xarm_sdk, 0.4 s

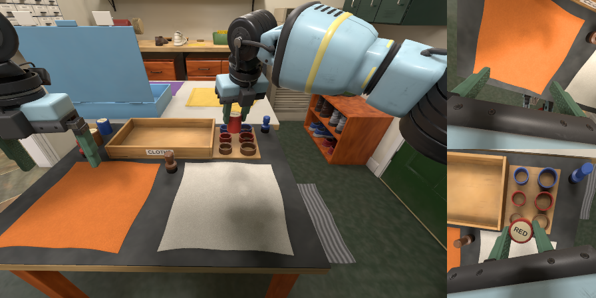R 704 -77 947, 32 8 -94, 24 -97 0, 39. L 541 272 952, 0 0 -100, 0 -100 0, 110. Base. Camera 245 -8 1177, 81 -7 -59, -9 -100 0
right.set_servo_cartesian([704.1, -77.5, 947.0, -179.8, -19.3, 13.7])
right.set_gripper_position(298)
left.set_servo_cartesian([540.7, 271.5, 952.5, 180.0, 0.0, 0.1])
left.set_gripper_position(850)
base.move(0.0, 0.0, 0.0)

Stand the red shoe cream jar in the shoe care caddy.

right.set_servo_cartesian([759.1, -121.8, 946.1, -180.1, -19.6, 13.7])
right.set_gripper_position(223)
left.set_servo_cartesian([540.6, 271.6, 952.5, 179.9, 0.0, 0.1])
